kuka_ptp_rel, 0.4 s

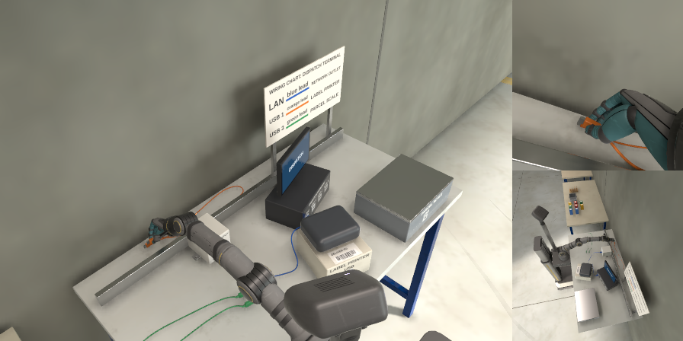R joints -5 59 -11 37 26 34 11, 766 62 74, 27 36 -89, 95 -27 17, 5, tips 13 29 104, 18 46 105, 3 48 105. Torso joints 448. Base. Camera -249 501 1219, 57 -52 -64, -70 -71 -4

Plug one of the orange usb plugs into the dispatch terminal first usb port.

PTP_REL {A1 18.76, A2 -14.49, A3 24.06, A4 20.32, A5 21.36, A6 -1.31, A7 -22.02}
GRIP(0.0)
SET_thumb({thumb_x 1.1, thumb_y 5.5, thumb_z -3.0})
SET_index({index_x -0.2, index_y -3.9, index_z -2.1})
SET_middle({middle_x 0.7, middle_y -1.1, middle_z -0.2})
